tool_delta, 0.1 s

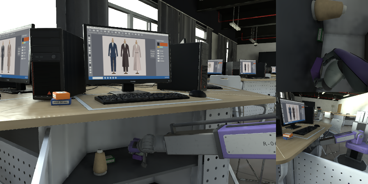R 8 444 1040, 29 61 74, -90 -8 42, 46, tips 15 15 122, 24 76 123, 7 76 123, -8 29 66, -17 31 57. Camera 498, 0 11 99, 100 -1 0

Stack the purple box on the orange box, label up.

R515482447495497498485t501513498i499492499m500493499r500500497l500500500
